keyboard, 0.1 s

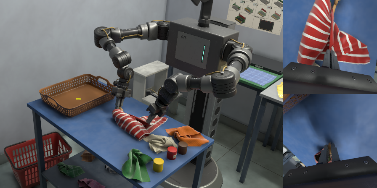R -69 918 1548, -14 92 -36, 70 35 62, 10. L 101 894 1409, -39 90 18, 68 14 72, 2. Base. Camera 947, 3 47 88, 100 -7 0

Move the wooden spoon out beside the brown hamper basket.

R> a1 r1 w1 x10 L> x2
